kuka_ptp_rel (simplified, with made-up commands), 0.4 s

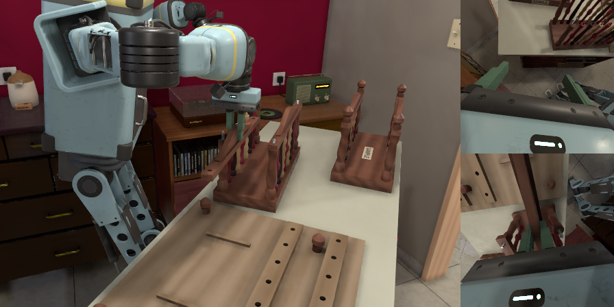R joints 111 64 -105 128 -88 84 -5, 345 -281 220, 0 0 -100, -93 38 0, 13. L joints 127 104 -110 137 96 -60 -7, 339 350 296, 49 -42 -77, -64 -77 0, 110. Torso joints 512. Base. Camera 265 -1178 585, 7 90 -42, 100 -7 2

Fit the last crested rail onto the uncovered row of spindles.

R: PTP_REL {A1 4.28, A2 -15.91, A3 3.46, A4 -5.35, A5 7.87, A6 1.20, A7 9.83}
R: GRIP(0.4)
L: PTP_REL {A1 0.04, A2 -0.01, A3 0.05, A4 0.01, A5 0.02, A6 -0.03, A7 0.03}
